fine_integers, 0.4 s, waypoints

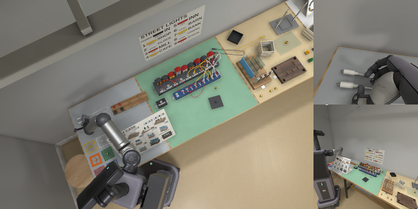R 606 -300 33, 55 20 -81, 33 -94 0, 10, tips 14 23 91, 14 56 92, 6 36 62, -8 34 55. Base. Camera -192 -190 1687, 16 -23 -96, -95 -30 -9
60553,-30014,3286,-28495,-4892,-9251,1042,1423,2297,9062,1446,5572,9178,564,3627,6196,-825,3368,5536,0,0,0

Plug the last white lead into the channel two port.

63396,-29023,-291,-28494,-4891,-9254,1028,1378,2268,9055,1428,5625,9177,565,3629,6207,-824,3369,5500,-11,-7,0
